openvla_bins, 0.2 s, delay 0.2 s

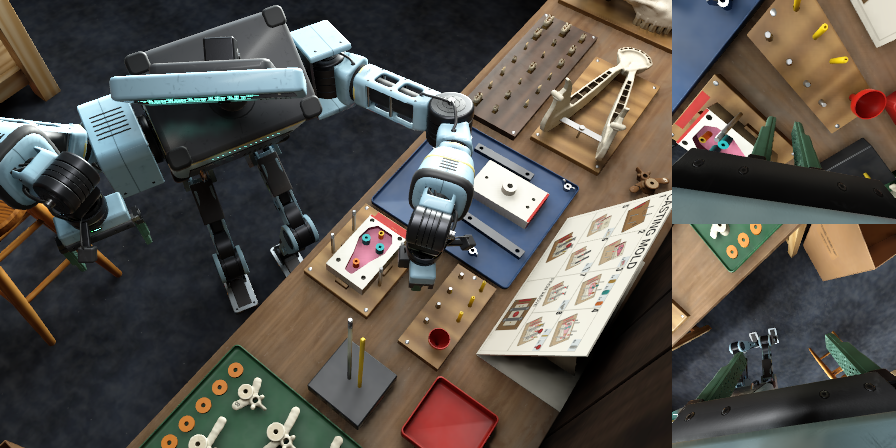R -398 47 1058, 1 52 85, -89 39 -22, 110. L 167 114 1224, 1 51 86, -7 86 -51, 24. Base. Camera 1201, -1 -52 -85

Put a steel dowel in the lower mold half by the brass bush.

128 128 128 128 128 128 255 139 137 131 128 128 128 55 128 128 128
